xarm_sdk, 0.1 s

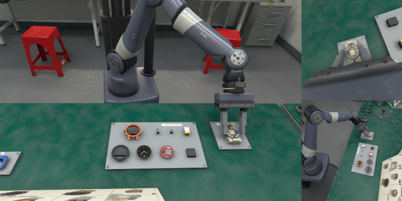R 537 317 35, 65 -10 -75, -15 -99 0, 47. Camera 861 -35 513, -71 16 -68, 19 98 4
arm.set_servo_cartesian([536.8, 316.5, 34.9, 179.8, -41.3, -8.4])
arm.set_gripper_position(363)

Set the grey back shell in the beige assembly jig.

arm.set_servo_cartesian([537.1, 316.1, 34.1, 179.7, -41.3, -8.3])
arm.set_gripper_position(440)
